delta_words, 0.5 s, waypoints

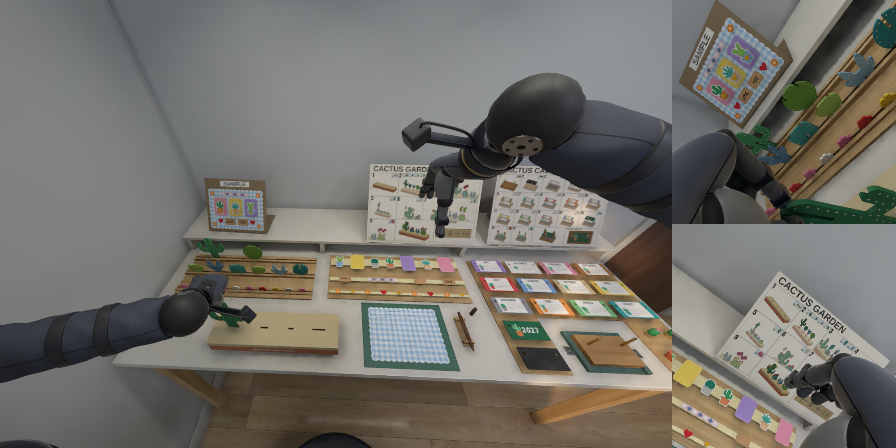R 183 261 339, 0 100 0, 8 0 100, 96, tips 15 -12 123, 21 106 124, 4 106 125, -13 107 122, -28 104 102. L -312 543 306, -34 94 7, 2 9 -100, 0, tips 15 -39 124, 16 -53 126, 6 -45 63, -10 -43 56, -22 -41 51. Base. Head 5 41. Camera 728, 0 66 75, 100 0 0

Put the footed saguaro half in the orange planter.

R near 1 L down 6t502492497i502508497m500500501r500500500l500500500 B500500500 E501501
